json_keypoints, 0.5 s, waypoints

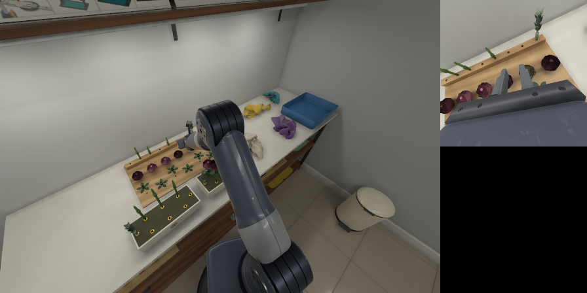R 686 268 141, 71 30 -64, 39 -92 0, 26. Base. Camera 21 145 774, 68 -8 -72, -11 -99 0
{"arm": {"points": [601.0, 231.8, 217.4, 677.1, 289.1, 140.9, 695.1, 247.1, 141.0]}, "base": [0.0, 0.0, 0.000]}

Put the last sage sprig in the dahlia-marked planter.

{"arm": {"points": [729.1, 198.2, 164.5, 810.7, 246.0, 87.3, 823.8, 202.3, 87.5]}, "base": [0.1, -0.1, 0.000]}
